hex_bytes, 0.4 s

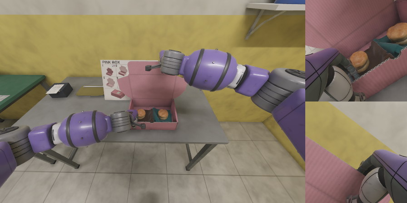R 53 261 524, 1 85 53, 2 -53 85, 30, tips 15 23 124, 21 67 125, 4 70 125, -12 69 122. L -100 513 333, 1 100 5, -2 5 -100, 26, tips 15 -27 124, 21 -68 125, 4 -68 125, -13 -68 121. Base. Head 0 45. Camera 580, 0 71 71, 100 0 0

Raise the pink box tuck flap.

800800800800800800D098038468018007A98008007AD80080079C800800800800800800800DB58037B880080084D801800854801800842800800800800800800
